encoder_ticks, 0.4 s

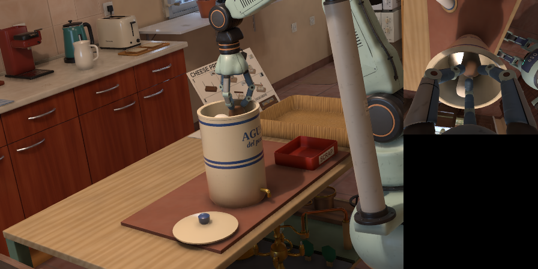R joints -4 8 99 -1 64 -165, 446 29 297, 1 0 -100, -98 19 -1, 27, tips 0 -20 146, 17 14 146, -21 7 146. Torso joints 270. Base. Camera -758 1313 814, 69 -65 -32, -71 -69 -13
2005,2144,3173,2042,2778,170,27,0,-20,146,17,14,146,-21,7,146,270,0,0,2048

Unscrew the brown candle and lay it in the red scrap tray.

2004,2141,3169,2039,2785,726,22,0,-21,146,19,11,146,-18,10,146,270,0,0,2048
